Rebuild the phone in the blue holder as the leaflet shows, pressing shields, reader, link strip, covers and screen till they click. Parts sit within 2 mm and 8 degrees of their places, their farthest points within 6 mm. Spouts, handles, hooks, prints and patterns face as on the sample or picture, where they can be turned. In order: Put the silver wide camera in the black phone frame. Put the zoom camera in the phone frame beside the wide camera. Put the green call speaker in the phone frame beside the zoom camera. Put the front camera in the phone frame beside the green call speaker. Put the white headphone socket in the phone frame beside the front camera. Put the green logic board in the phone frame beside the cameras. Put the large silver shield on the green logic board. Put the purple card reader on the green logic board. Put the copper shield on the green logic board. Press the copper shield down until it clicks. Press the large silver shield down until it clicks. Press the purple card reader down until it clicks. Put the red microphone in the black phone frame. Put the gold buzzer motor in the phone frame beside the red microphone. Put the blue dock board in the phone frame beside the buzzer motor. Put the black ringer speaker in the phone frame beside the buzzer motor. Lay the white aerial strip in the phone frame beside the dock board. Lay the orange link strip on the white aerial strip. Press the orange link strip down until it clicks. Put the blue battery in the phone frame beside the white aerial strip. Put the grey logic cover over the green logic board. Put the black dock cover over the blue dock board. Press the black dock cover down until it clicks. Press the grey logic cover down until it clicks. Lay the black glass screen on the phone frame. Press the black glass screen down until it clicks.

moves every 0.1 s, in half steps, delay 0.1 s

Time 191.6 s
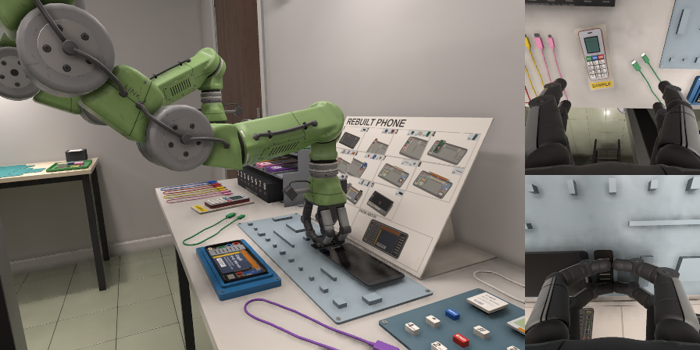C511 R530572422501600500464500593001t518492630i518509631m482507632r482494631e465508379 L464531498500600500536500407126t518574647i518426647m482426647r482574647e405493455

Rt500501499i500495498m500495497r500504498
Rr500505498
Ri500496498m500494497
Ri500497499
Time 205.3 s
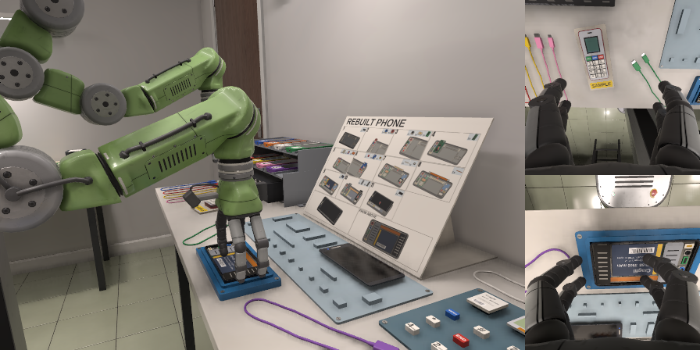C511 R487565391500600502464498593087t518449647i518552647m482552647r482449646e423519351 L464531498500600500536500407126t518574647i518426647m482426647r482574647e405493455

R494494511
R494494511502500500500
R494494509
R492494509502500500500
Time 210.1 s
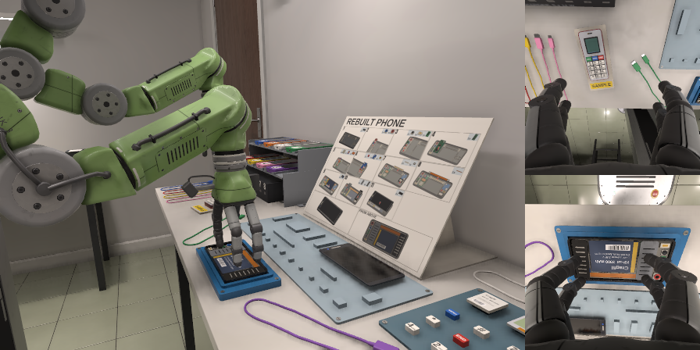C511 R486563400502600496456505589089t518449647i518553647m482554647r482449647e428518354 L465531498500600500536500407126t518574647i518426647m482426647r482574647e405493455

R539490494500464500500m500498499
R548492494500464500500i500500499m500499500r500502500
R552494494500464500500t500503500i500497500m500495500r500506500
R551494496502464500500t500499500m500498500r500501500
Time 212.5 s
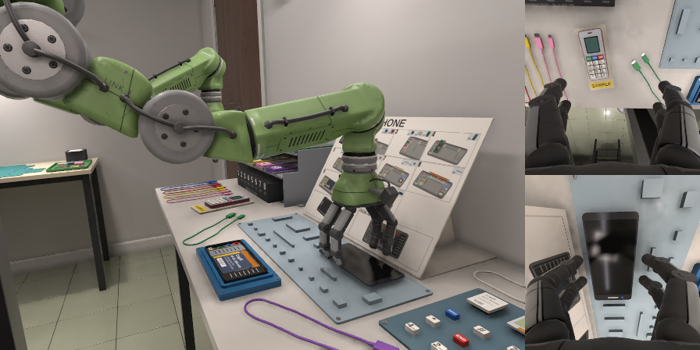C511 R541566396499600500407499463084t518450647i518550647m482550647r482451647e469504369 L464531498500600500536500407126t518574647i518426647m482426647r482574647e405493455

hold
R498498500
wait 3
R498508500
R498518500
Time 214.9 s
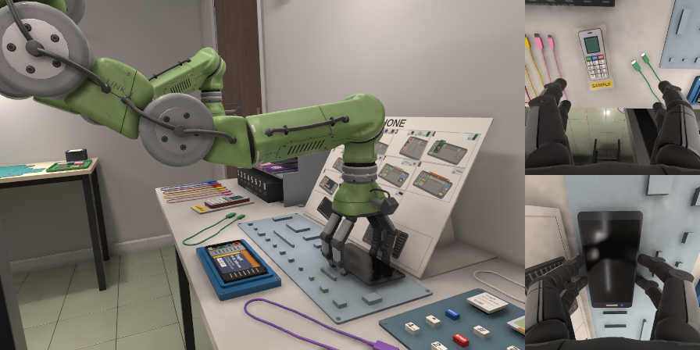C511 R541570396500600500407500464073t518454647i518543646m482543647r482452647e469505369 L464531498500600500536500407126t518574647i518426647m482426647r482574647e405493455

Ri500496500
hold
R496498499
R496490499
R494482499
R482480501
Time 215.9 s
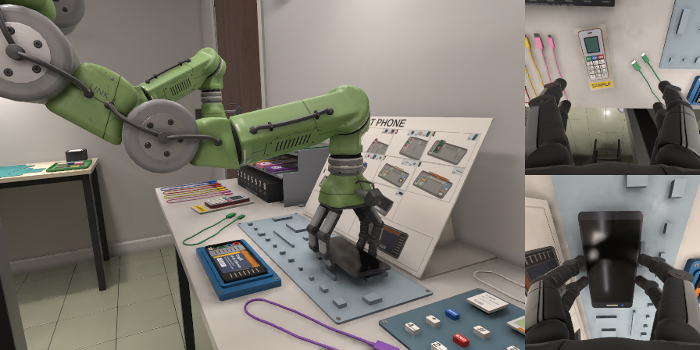C511 R533566397500600500407500464073t519454647i518543647m482543647r482454647e462507367 L464531498500600500536500407126t518574647i518426647m482426647r482574647e405493455

R412488508
R410490508
R407492509
R409494510
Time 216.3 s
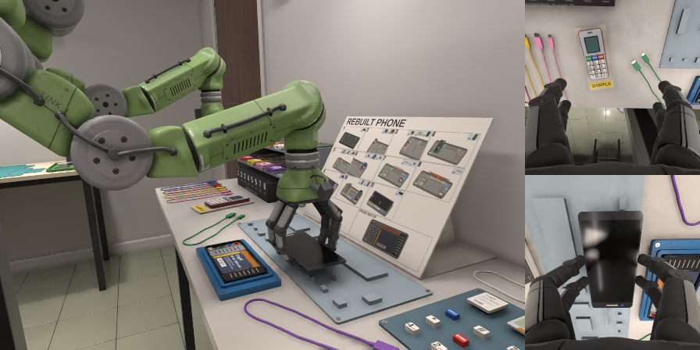C511 R512563399501600500407501463073t519454647i518543647m482543647r482454647e442512362 L464531498500600500536500407126t518574647i518426647m482426647r482574647e405493455

R411496510
R418498507
R426500506
R438502506
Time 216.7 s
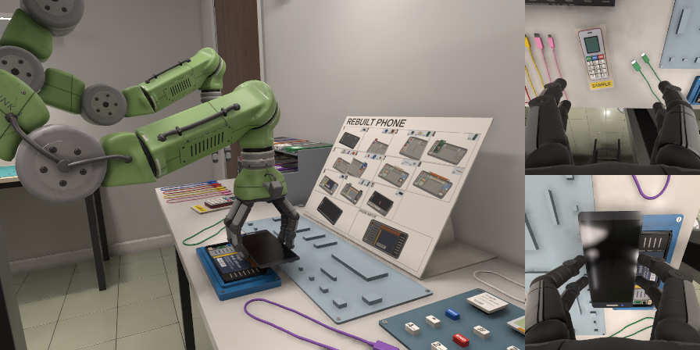C511 R495562401501600500407501463073t519454647i518543647m482543647r482454647e432513357 L464531498500600500536500407126t518574647i518426647m482426647r482574647e405493455

R451504504500498502500
R463506502
R473510502
R486510500502500500500
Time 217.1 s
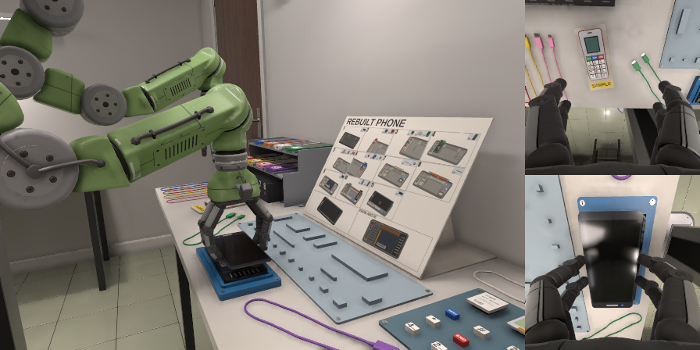C511 R484563402500600500407500462073t519454647i518543647m482543647r482454647e426514353 L464531498500600500536500407126t518574647i518426647m482426647r482574647e405493455

R494512499
R498510500
R500506500
R500504500
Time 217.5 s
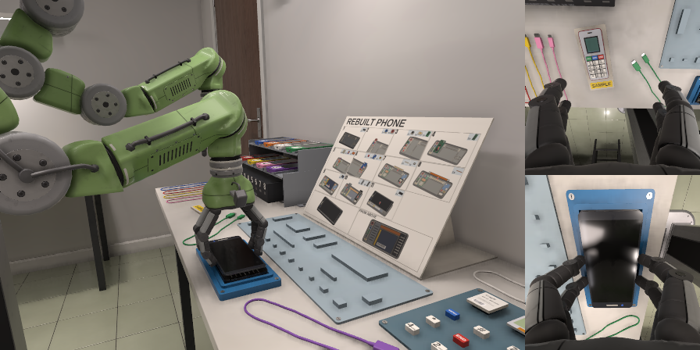C511 R482566402500600501407500462073t519454647i518543647m482543647r482454647e425514352 L464531498500600500536500407126t518574647i518426647m482426647r482574647e405493455

hold
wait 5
Rt500502500i500498500m500497500r500502500
Rt500499500i500499500m500499500r500500501
Ri500501500m500501500r500499500
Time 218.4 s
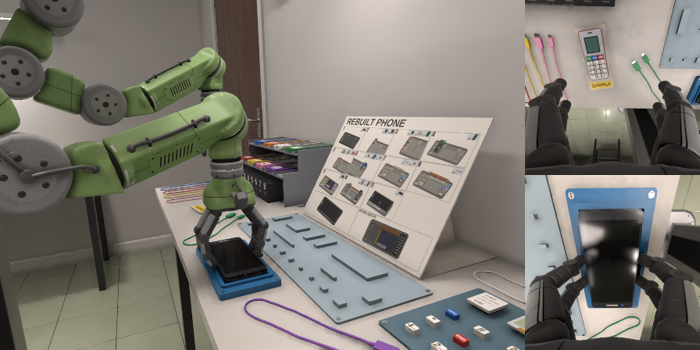C511 R483566402500600501407500462074t519454647i518544647m482543647r482454647e425515352 L464531498500600500536500407126t518574647i518426647m482426647r482574647e405493455

Rt500498500i500502500m500502500r500498500
hold
hold
Ri500502500m500503500r500501500
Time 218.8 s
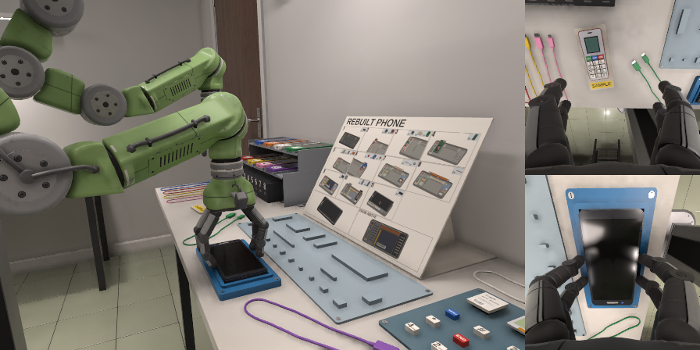C511 R483566402500600501407500462078t519452647i518546647m482546647r482452647e425515352 L464531498500600500536500407126t518574647i518426647m482426647r482574647e405493455

Ri500502500
Ri500502500
hold
Ri500501500m500501500
R498494498r500500499
R498486498
R492484497
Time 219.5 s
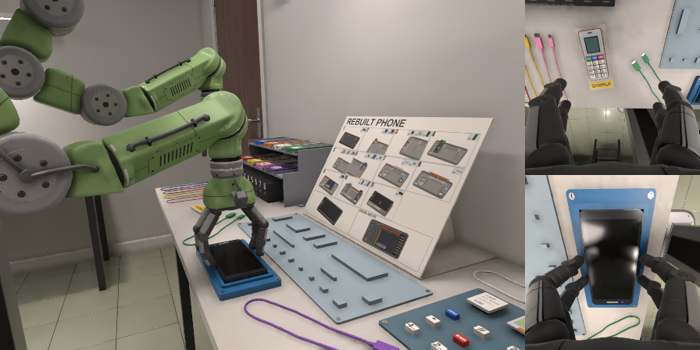C511 R483565402500600501407500462079t519452647i518547647m482547647r482453647e425514352 L464531498500600500536500407126t518574647i518426647m482426647r482574647e405493455

R479488493498502502500r500499500
R466492486497502506500
R456492483497502508500
R456494483497502506500
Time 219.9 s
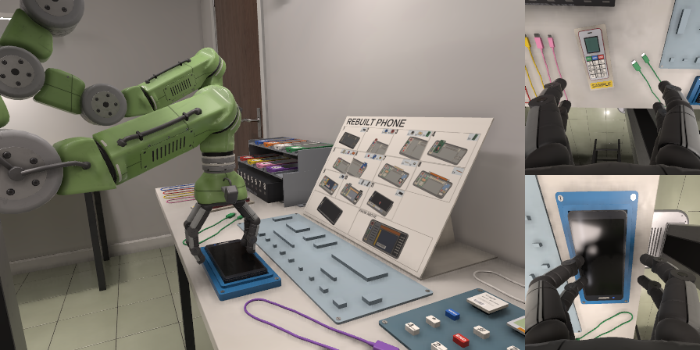C511 R476563400497600499407497463079t519452647i518547647m482547647r482452647e422513349 L464531498500600500536500407126t518574647i518426647m482426647r482574647e405493455

R468498487497500504500
R483502493499500504500
R494508497
R498512498
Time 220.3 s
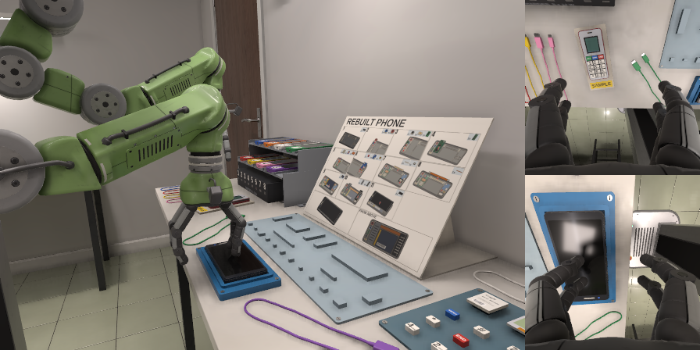C511 R472563398494600498407494464079t519452647i518547647m482547647r482452647e420513347 L464531498500600500536500407126t518574647i518426647m482426647r482574647e405493455

R498512500500500502500
R498512500497500504500
R498512498
R496516497497500504500
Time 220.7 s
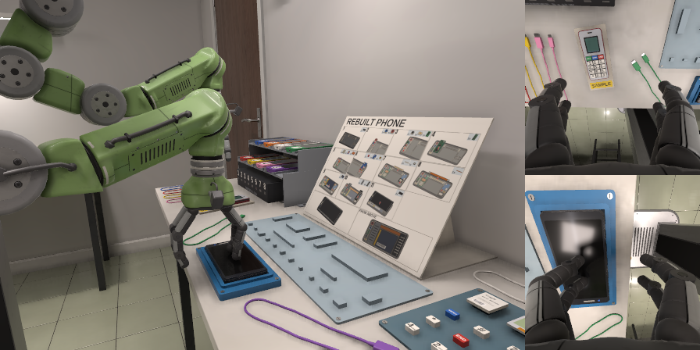C511 R472564398494600498407493464079t518452647i518547647m482547647r482453646e420513347 L464531498500600500536500407126t518574647i518426647m482426647r482574647e405493455

R496518497497500506500
R496522497497500508500
R497524495496500510500
R495526495r500498502
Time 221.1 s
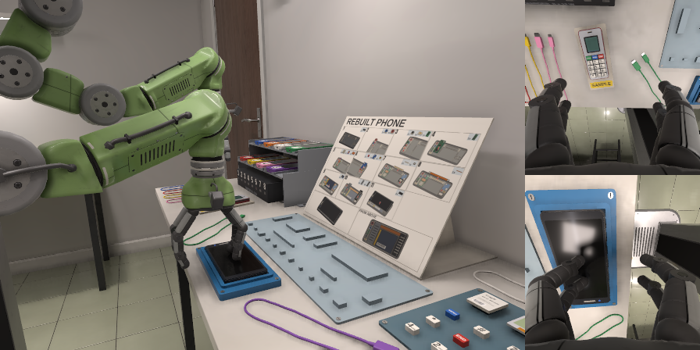C511 R472565398494600498407494464078t519453646i518547647m482547647r482453646e420513348 L464531498500600500536500407126t518574647i518426647m482426647r482574647e405493455

R495528495494498511500t500498500
R495530495494498513500
Rt499497501
Rr500497503
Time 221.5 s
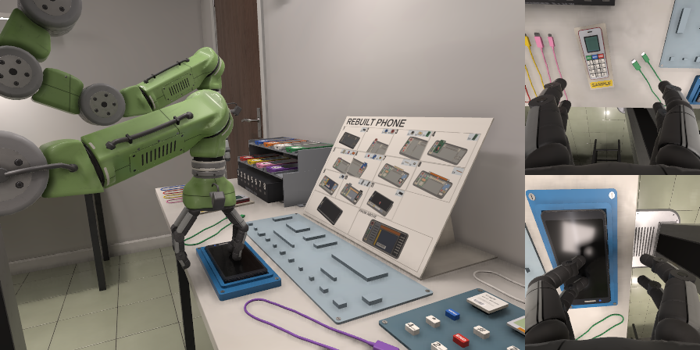C511 R472565398494600498407494464077t519454646i518547647m482547647r482453645e421513348 L464531498500600500536500407126t518574647i518426647m482426647r482574647e405493455

Rt499496501
Rt499495501r500496503
R493516495494500509500
R493490495497500504500t500495501r500495503
R494462499498498500500t500498500
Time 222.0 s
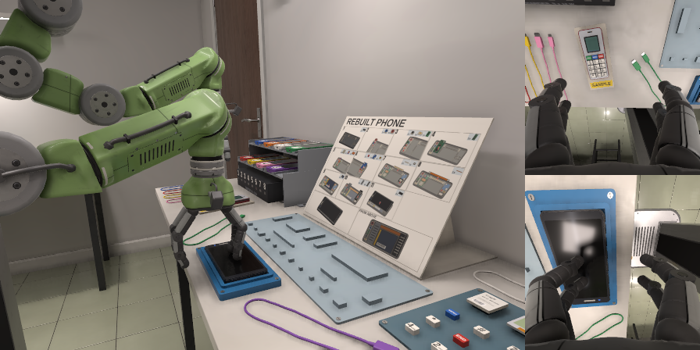C511 R471564398494600498407494464082t518450647i518547647m482547647r482450648e419513347 L464531498500600500536500407126t518574647i518426647m482426647r482574647e405493455

R497436508500498498500t501502500r500500499
R492422513500500498500t500496499i500508500m500508500r500496498
R489414518500500498500t500490499i500513500m500513500r500490498
R489418520500500498500t500484500i500518500m500518500r500484499
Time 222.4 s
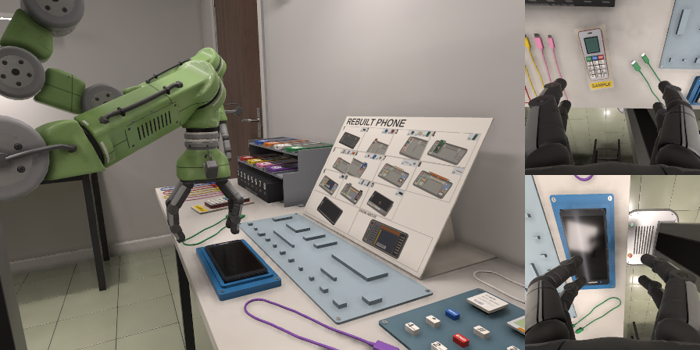C511 R471550400497600499407497464087t518448647i518551647m482551647r482448647e420509348 L464531498500600500536500407126t518574647i518426647m482426647r482574647e405493455

R489432520501500496500t500482500i500518500m500518500r500482500
R491458517t500486500i500515500m500515500r500485500
R494488511502500498500
hold
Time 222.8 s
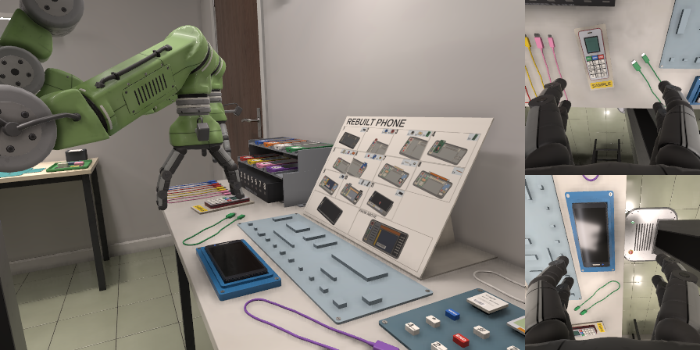C511 R469538405500600500407500464126t518427647i518574647m482574647r482426647e423502349 L464531498500600500536500407126t518574647i518426647m482426647r482574647e405493455

R498504500t500499500
hold
hold
hold
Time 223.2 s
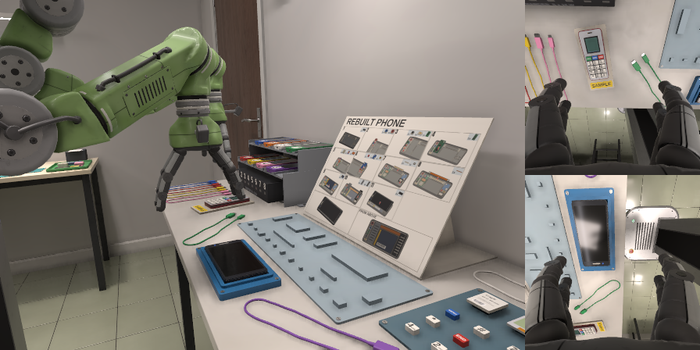C511 R469539405500600500407500464126t518426647i518574647m482574647r482425647e423502349 L464531498500600500536500407126t518574647i518426647m482426647r482574647e405493455

hold
hold
hold
hold
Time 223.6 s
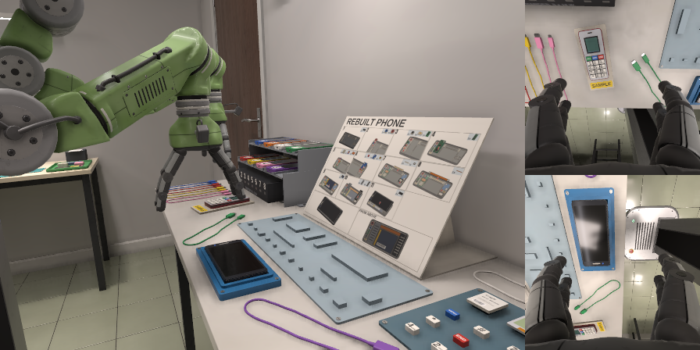C511 R469539405500600500407500464126t518426647i518574647m482574647r482425647e423502349 L464531498500600500536500407126t518574647i518426647m482426647r482574647e405493455

hold
hold
hold
hold
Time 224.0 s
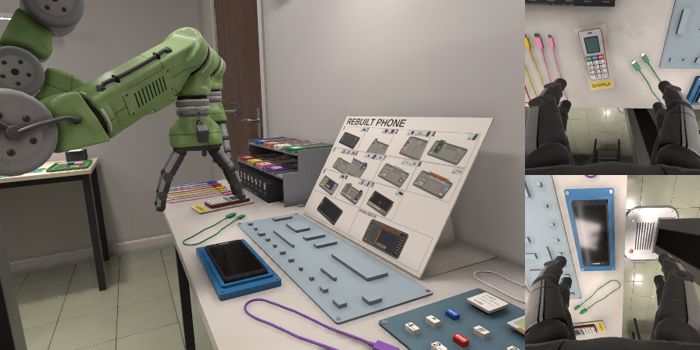C511 R469539405500600500407500464126t518426647i518574647m482574647r482425647e423502349 L464531498500600500536500407126t518574647i518426647m482426647r482574647e405493455

done
